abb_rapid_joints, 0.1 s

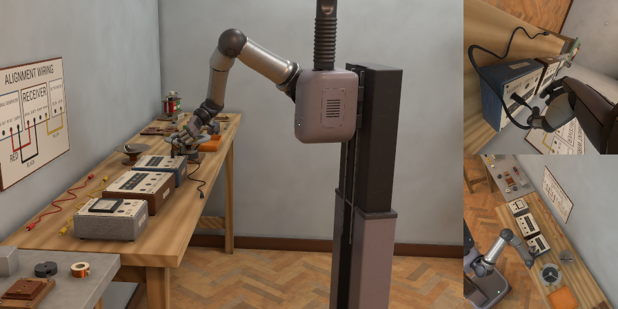R joints 126 -11 -40 123 -61 82 -43, 486 -246 984, 82 -14 -56, 7 99 -15, 12, tips 14 22 90, 14 57 92, 5 37 61, -9 34 55. Torso joints 812. Base. Camera 578 1500 1418, -16 -95 -26, -99 16 0
MoveAbsJ [125.8,-10.7,-39.8,123.0,-60.7,82.3,-42.9], vmax, fine, tool0;
g_MoveTo 12.1;
Set_thumb [14.2,22.1,90.3];
Set_index [14.3,56.9,91.7];
Set_middle [5.4,36.6,61.5];
Set_ring [-8.6,33.9,55.0];
Set_torso [812.0];
Set_base [0.0,0.0,0.0];

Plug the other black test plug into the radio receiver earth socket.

MoveAbsJ [131.7,-12.1,-44.4,112.5,-88.5,79.8,-21.4], vmax, fine, tool0;
g_MoveTo 12.3;
Set_thumb [14.3,22.0,90.3];
Set_index [13.7,56.7,91.7];
Set_middle [5.4,37.2,61.3];
Set_ring [-8.6,34.1,55.6];
Set_base [-0.1,0.1,0.0];
